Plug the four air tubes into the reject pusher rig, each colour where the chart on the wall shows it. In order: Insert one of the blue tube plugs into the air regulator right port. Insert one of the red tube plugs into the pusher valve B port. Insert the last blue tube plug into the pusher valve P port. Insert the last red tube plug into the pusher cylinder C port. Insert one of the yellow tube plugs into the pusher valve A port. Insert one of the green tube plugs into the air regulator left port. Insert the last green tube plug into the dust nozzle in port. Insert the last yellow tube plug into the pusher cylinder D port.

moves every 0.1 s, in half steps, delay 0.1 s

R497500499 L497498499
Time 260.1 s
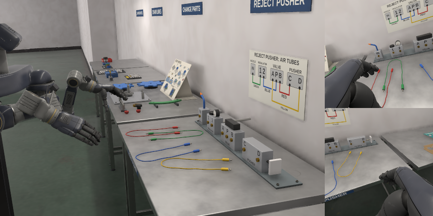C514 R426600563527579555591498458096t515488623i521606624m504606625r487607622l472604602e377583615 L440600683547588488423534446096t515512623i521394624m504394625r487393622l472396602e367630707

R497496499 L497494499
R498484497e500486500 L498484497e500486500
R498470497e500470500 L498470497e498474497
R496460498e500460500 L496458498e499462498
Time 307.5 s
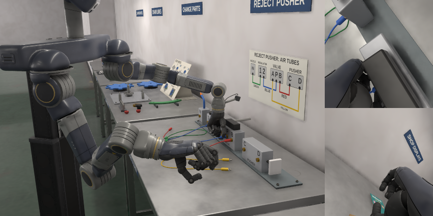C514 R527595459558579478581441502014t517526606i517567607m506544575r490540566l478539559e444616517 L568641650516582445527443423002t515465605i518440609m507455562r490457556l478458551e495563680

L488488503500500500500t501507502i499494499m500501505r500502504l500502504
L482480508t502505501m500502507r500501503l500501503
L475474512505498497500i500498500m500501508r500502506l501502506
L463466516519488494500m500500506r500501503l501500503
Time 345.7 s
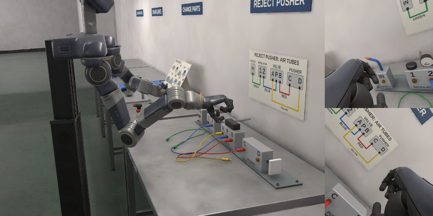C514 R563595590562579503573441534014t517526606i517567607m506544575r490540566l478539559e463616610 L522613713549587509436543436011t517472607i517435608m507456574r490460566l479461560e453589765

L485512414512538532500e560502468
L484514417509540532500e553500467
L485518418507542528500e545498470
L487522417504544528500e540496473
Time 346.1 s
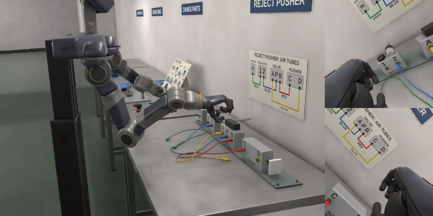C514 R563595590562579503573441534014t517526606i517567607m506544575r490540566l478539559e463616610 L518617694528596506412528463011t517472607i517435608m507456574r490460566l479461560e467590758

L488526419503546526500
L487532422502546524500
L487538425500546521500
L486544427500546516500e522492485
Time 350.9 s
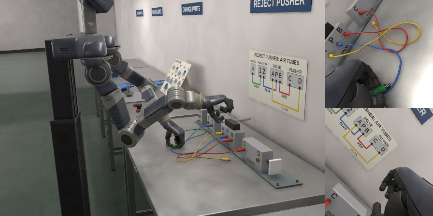C514 R563595590562579503573441534014t517526606i517567607m506544575r490540566l478539559e463616610 L512653657501600499409501542005t517471605i519445608m507456574r490460566l479461560e476593747

Lt502483494i503515490m500500497r500500497l501500497
Lt503475487i505522482
Lt503475486i505523482m500500497r500500497
L498502501i505524482m500500497r500500497l501500497
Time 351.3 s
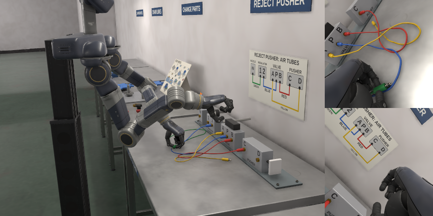C514 R563595590562579503573441534014t517526606i517567607m506544575r490540566l478539559e463616610 L512653657501600499409501542000t518466605i519445607m507456571r490460563l479461557e476593747

L500488504m500500497e507488505
L502474508500496500500t504476485i506525480m500500497r500500497
L502464515496484498500t504476484i506526479m500500497r500500497l500500498
L503462526493468495500
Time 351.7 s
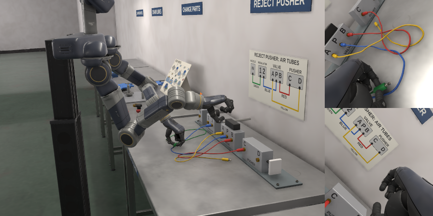C514 R564595590561579503573441534014t517526606i517567607m506544575r490540566l478539559e463616610 L513649659501600498407502537000t517465605i519445608m507456567r490460560l479461554e475592748

L507464535487456494500m500500497r500499497l500499498
L508466542484448493500e455528510
L511470547483444494500e456528504
L513476550483444494500m500499498r499499499l500499499e454530501
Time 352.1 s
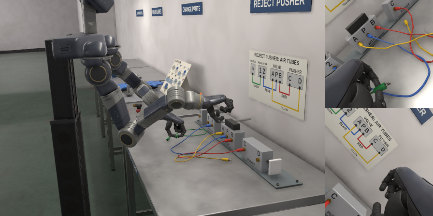C514 R563595590562579503573441534014t517526606i517567607m506544575r490540566l478539559e463616610 L515641668508599488400508499000t517465605i519445609m507456564r491459557l479460552e466598750

L513480550482444497500e455530498
L513482550478446499500
L514484552479446500500r500498499l500499499
L516488553478446501500
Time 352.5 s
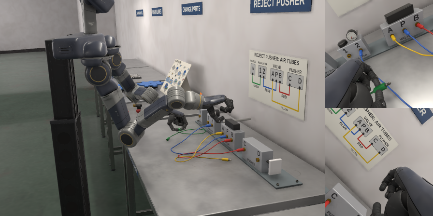C514 R563595590562579503573441534014t517526606i517567607m506544575r490540566l478539559e463616610 L519637678516596479408507461000t517465605i519445609m507455563r490459557l479459552e457603750

L515492551476446502500e465526483
L515494551475446505500e470524480
L517496550473446506500e473524474
L519500549472448507500e479522471
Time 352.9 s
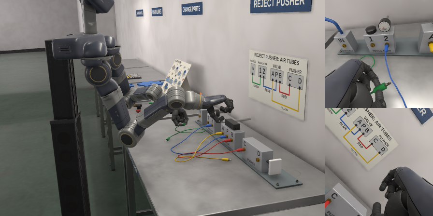C514 R563595590562579503573441534014t517526606i517567607m506544575r490540566l478539559e463616610 L523635689524592469432493427000t517465606i519445609m507455563r490457556l478458551e449609747

L521502548471450510500e485520470
L520504546469450511500e495516471
L522510543469450511500e503510477
L523514540470452512500e512504484
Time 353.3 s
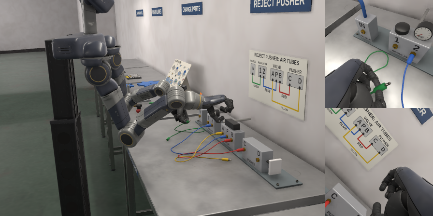C514 R563595590562579503573441534014t517526606i517567607m506544575r490540566l478539559e463616610 L528636699532586459467469411000t517465606i519445609m507455563r490457556l478458551e445613740

L522516531472460511500e517500490
L520516523475466509500e518500495
L515516514482474508500
L511512507487484505500
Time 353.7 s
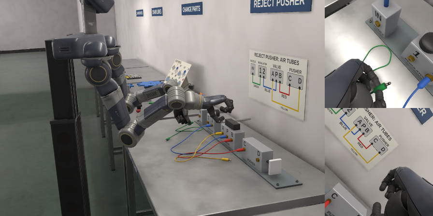C514 R563595590562579503573441534014t517526606i517567607m506544575r490540566l478539559e463616610 L534640705538579453497450414000t517465605i519445609m507455563r490457556l478458551e448614737

L505506501492492502500
hold
hold
hold
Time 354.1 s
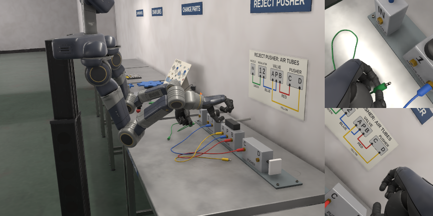C514 R563595590562579503573441534014t517526606i517567607m506544575r490540566l478539559e463616610 L535641705539578451503445416000t517465606i519445609m507455563r490457556l478458551e449614737

hold
L507500505500500507500
L517498509496498514500
L523498508493496520500
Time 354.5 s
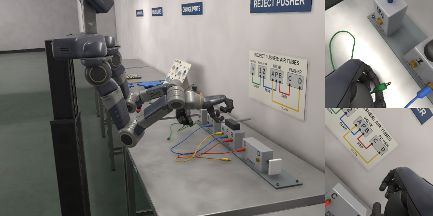C514 R563595590562579503573441534014t517526606i517567607m506544575r490540566l478539559e463616610 L536641706536579450506445417000t517465606i519445609m507455563r490457556l478458551e451613737

L526498508492494526500
L526496508492494526500
L525496507493494525500
L525496507494494522500
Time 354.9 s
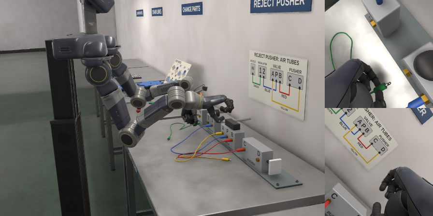C514 R563595590562579503573441534014t517526606i517567607m506544575r490540566l478539559e463616610 L542641708523582447520443421000t517465606i519445609m507455563r490457556l478458551e464606740

L522496506496494516500
L519498505498498508500
L516500504499500503500
L514498504
